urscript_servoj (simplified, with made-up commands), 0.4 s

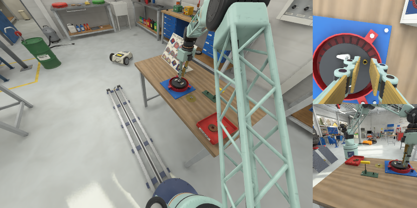R joints -32 55 66 0 59 148, 868 513 95, 0 0 -100, 90 -44 0, 24. Torso joints 153. Base. Camera 42 252 697, 52 34 -78, 55 -83 0
servoj([-0.5509, 0.9591, 1.1557, -0.0050, 1.0286, 2.5817])
rq_move(220)
set_torso([0.153])
set_base([0.000, 0.000, 0.0000])

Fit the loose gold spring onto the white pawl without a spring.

servoj([-0.5503, 0.9724, 1.1667, -0.0055, 1.0034, 2.5815])
set_base([0.000, 0.000, -0.0001])
